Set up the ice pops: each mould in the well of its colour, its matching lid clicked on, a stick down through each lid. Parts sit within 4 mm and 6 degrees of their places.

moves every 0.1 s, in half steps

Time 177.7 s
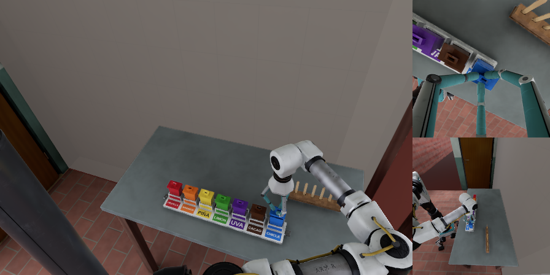C544 R547747405500600500593500463011t500489699i511507699m489506699e588673327

hold
R495508497500500496500
R494518499497502492500
R494524499
R496522500
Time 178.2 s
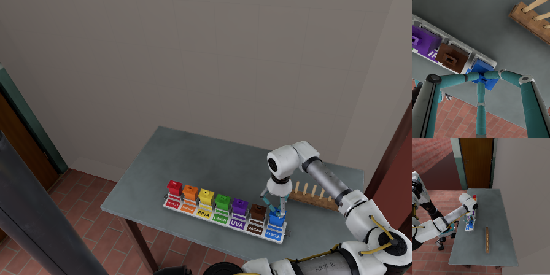C544 R546750405503600499593497463011t500489699i511507699m489506699e588674329

R498522499
R497520496
R497524496
R496524498m517494493
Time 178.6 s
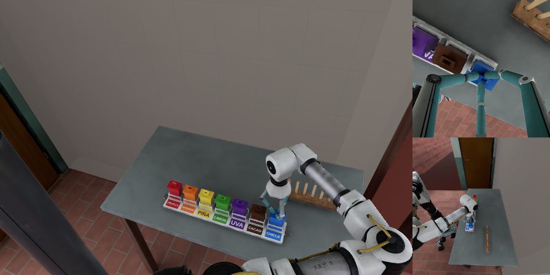C544 R547753405503600499593496463011t500490698i511507699m489506699e588674329

R499528497
R499530497
R499530497t500508497i486491495m514491495
R501526498
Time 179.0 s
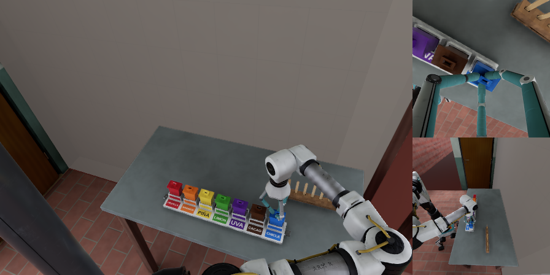C544 R546754406504600500593497462011t500491697i511508698m490507698e588674329

R501508498
R501486498
R499466497
R499452497
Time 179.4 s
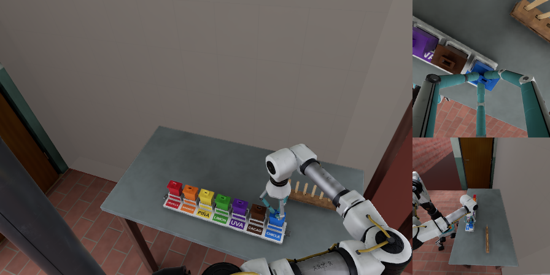C544 R547753406504600499593496463011t500490698i511506699m489505698e588674329

R496454495
hold
hold
hold
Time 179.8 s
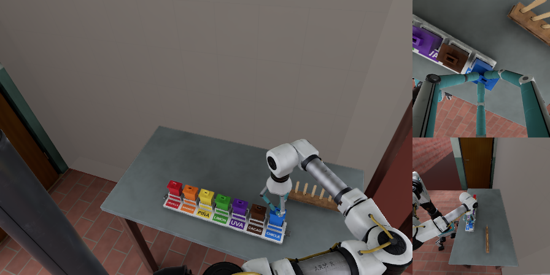C544 R547747405503600499593496463011t500490698i511506699m489505698e588673329

hold
hold
R496514498500500496500
R495528497501500494500
R495536497
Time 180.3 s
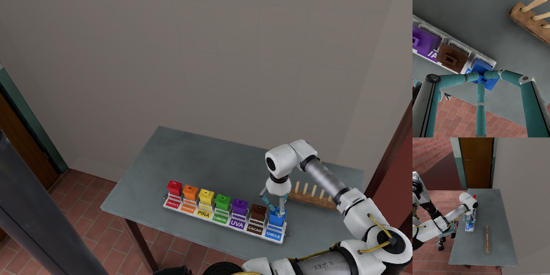C544 R546749405505600499593495463011t500490698i511506699m489505698e588674330

R495528497
R496516498
hold
hold
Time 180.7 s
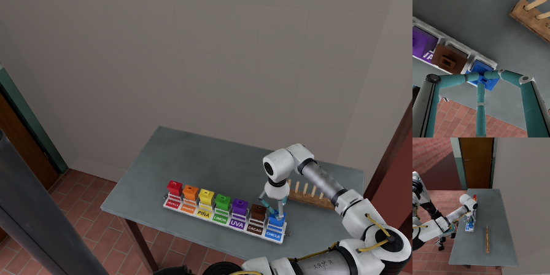C544 R546753405506600499593494463011t500490698i511506699m489505698e588674330

hold
Rt500505499i492496498m508496498
Rt500499500i500500501m500500501
R498496499i501500500m499500500
R499494497t500498499i501500499m499500499
R499480497t500498500i501501499m499501499
R499462502t500497500i502502500m498502500
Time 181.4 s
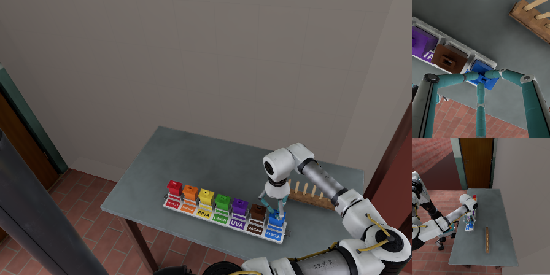C544 R546752405506600499593494463016t500487698i514507699m487507699e588674330

R510450523t500494501i504503500m495503500
R523446550501500503500t500494501i504503500m495503500e495490527
R541454582t500495501m497502500
R552462604500500504500m498502501
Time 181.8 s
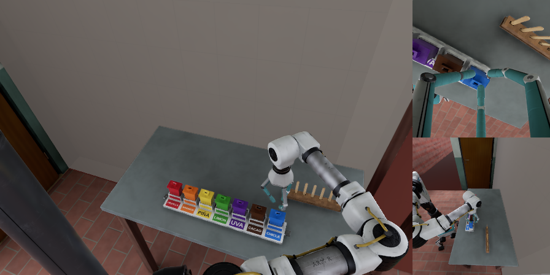C544 R551744414504600499593496463028t500480699i518511699m482510699e587673334

R558472613m499501501
R559480616501500503500t500499501i501500501
R557486608503500504500
R550492595
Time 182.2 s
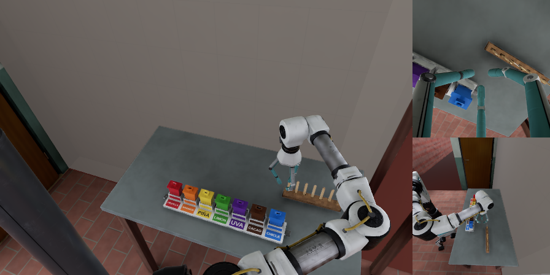C544 R560741433502600499593498463031t500478700i519511700m481511700e582673346

R538498574503500504500
R527504552
R514504530
R507502513
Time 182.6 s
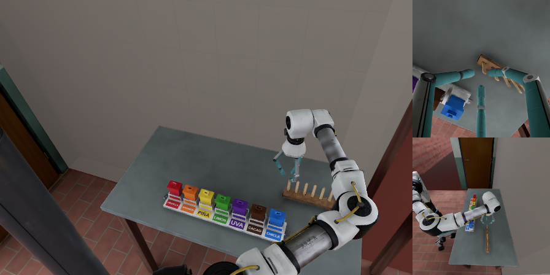C544 R565742442500600499593500463030t500478700i519511700m481511700e579674354

hold
hold
hold
R498510499502502501500
R498522499
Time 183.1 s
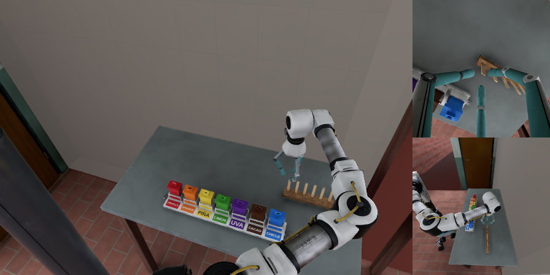C544 R565743442500600500593500463030t500478700i519511700m481511700e579674354

R498530499500504500500
R499532497
R498524499
R498518499500500500500
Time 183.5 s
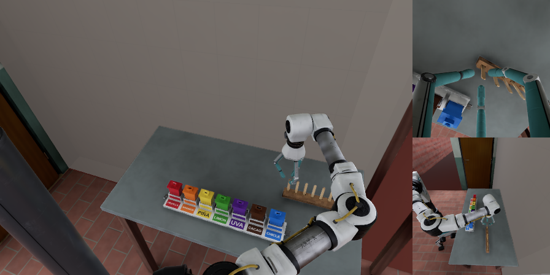C544 R565748443500600499592500461030t500478700i519511700m481511700e578676354

hold
R497502496
hold
hold
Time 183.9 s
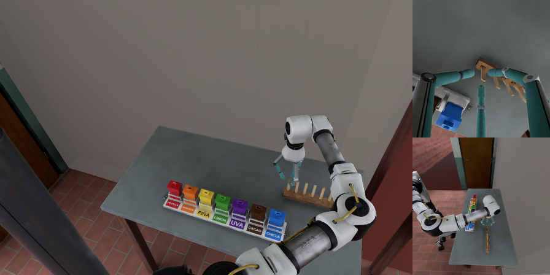C544 R565749443500600499592500461030t500478700i519511700m481511700e578676354

hold
hold
Ri494496500m506497500
hold
Ri493496500m506497500
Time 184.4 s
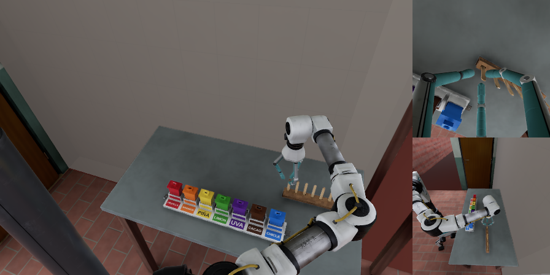C544 R565749443500600499592500461022t500478700i514507700m486508700e578676354

Ri493496499m507496499
Ri492496499m507496499
Ri492496498m507496499
Rm505497499
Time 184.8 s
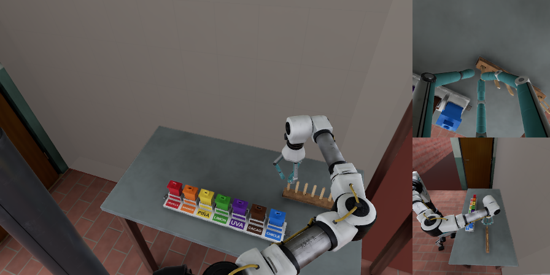C544 R565749443500600499592500461011t500478700i506503699m493504699e578676354

Ri495498498m506496498
Ri493497497m509496497
Ri490497497m510497497
Ri489498496m511498496
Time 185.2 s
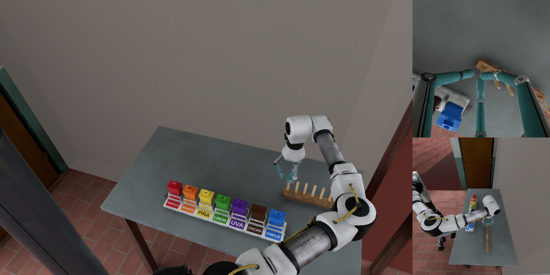C544 R565749443500600499592500461009t500478700i505501698m495501699e578676354

Ri487500496m512499496
Ri487502496m512500496
hold
R496488498
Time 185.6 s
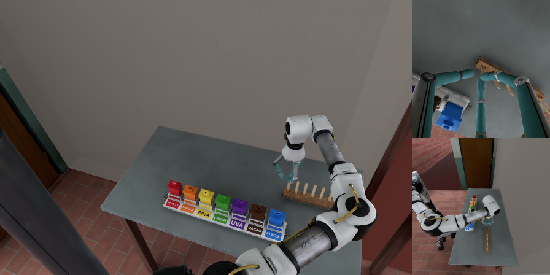C544 R565749443500600499592500461009t500478700i505502699m495503699e578676354

R496470498e499488502
R497444496
R496418491
R487406473
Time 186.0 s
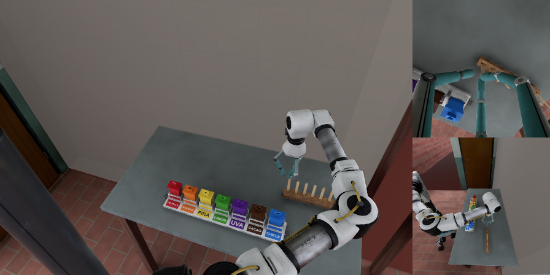C544 R565741442500600500592500461009t500478700i505503699m495503699e579673354

R472404445501498503500
R459414418
R451424398
R445436388501500503500
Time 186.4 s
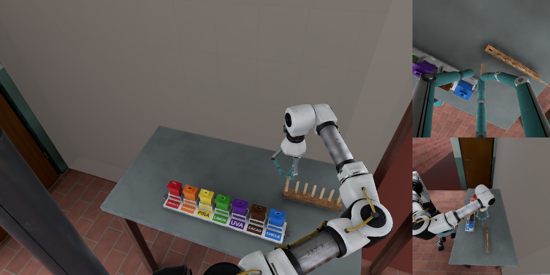C544 R559727430499600501592501462009t500478700i505503699m495503699e582670346

R442446387500500504500
R445456388500498504500
R449464397500498504500
R457476413500498504500
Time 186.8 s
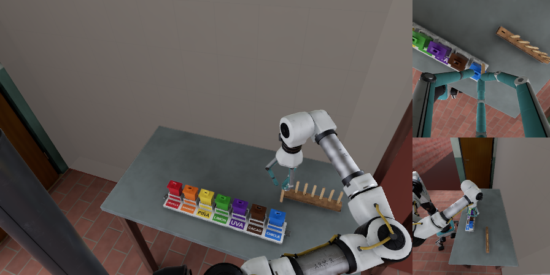C544 R551720412497600502593503463009t500478700i505503699m495503699e587670334

R465490432
R476498456500500504500
R486500475
R495498488499500502500
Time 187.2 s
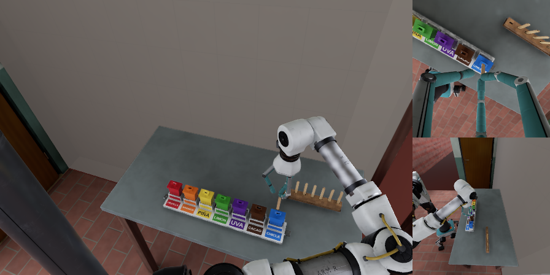C544 R547720405496600502593505463009t500478700i505503699m495503699e588670327

R496498495
hold
R496498498
R497500496
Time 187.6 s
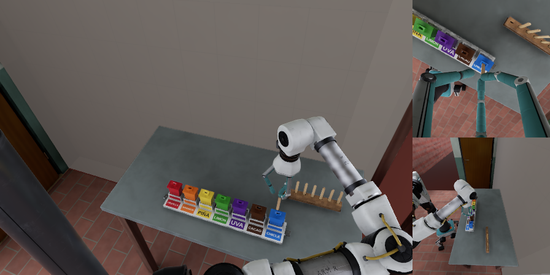C544 R547720405495600502593505463009t500478700i505503699m495503699e588670327

R498508499496502498500
R497518501493502496500
R497526501
R497532501
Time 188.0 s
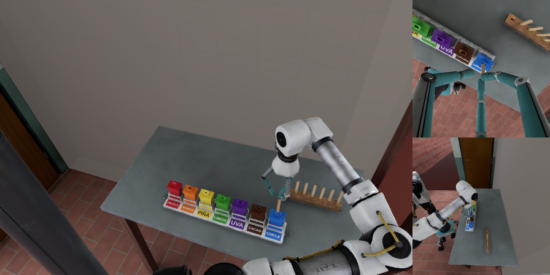C544 R547723406497600498593502462009t500478700i505503699m495503699e588670329

R498534499
R499538497
R499548497
R499560497
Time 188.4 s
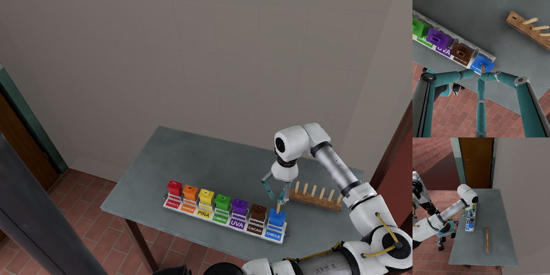C544 R547730406497600498592502462009t500478700i504503698m495503699e588671328

R499568497
R497570496
R496562498
R496552498500500500500
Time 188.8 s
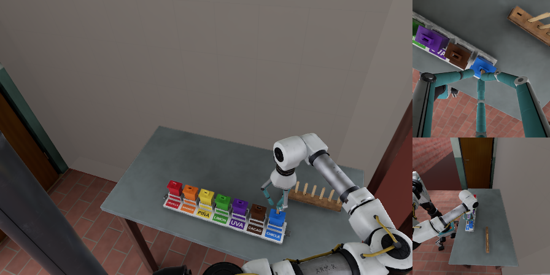C544 R547741406497600498592502462009t500478700i504503698m495503699e588672327

R498534499
hold
hold
hold
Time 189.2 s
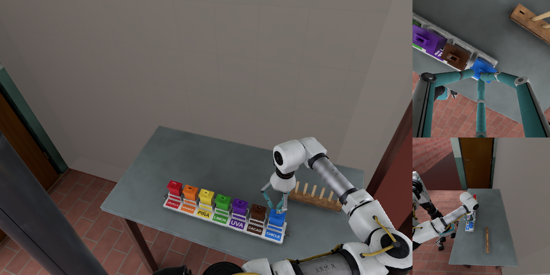C544 R547744406497600498592502462009t500478700i504503699m495503699e588673327

hold
R497508496
R497514496
R497518496
R498514499
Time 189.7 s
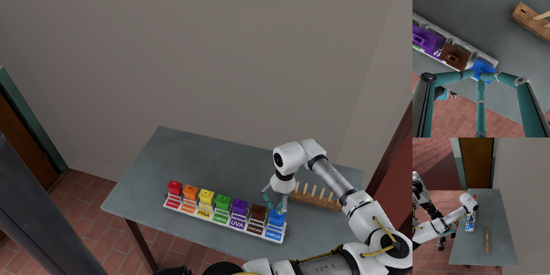C544 R547746405497600498592502462009t500478700i504503698m495503699e588673327

R498510499
R498506499
R496504498
R496504498
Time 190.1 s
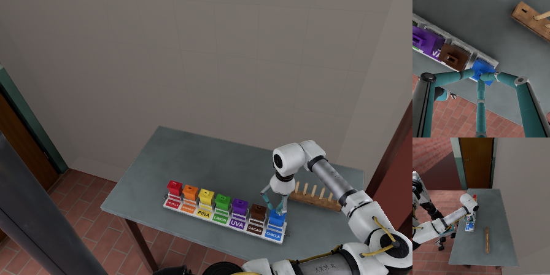C544 R547747406497600498592502462009t500478700i504503698m495503699e588673327

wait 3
Ri494500498m506499498
R499498497i500500501m500500501
R499482497t500499500i501501500m499500500
R499462502t500498500i501501500m499501500
R512446520t500497500i501501499m499501499
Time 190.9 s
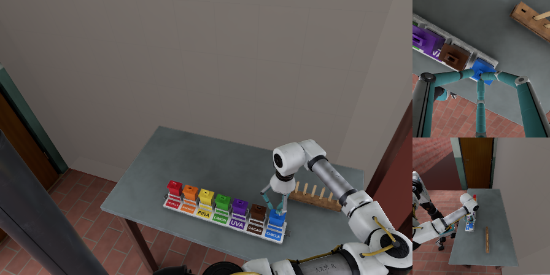C544 R547746406497600498592502462012t500477700i506503699m493503699e588673327

R530444542501500498500t500497500i503502500m497502500
R552454570t500496500i511506501m490506501e491494543
R567466589501498498500t500499500i511506501m490506501e488494554
R576476600502498496500t500501500e482492565
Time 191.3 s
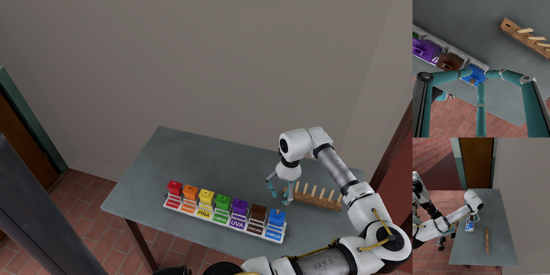C544 R554738415497600498593502462029t500473700i515509699m484509700e587672333

R579486604t500503500i503502500
R579498604t500504500
R575512599503500495500
R561534579
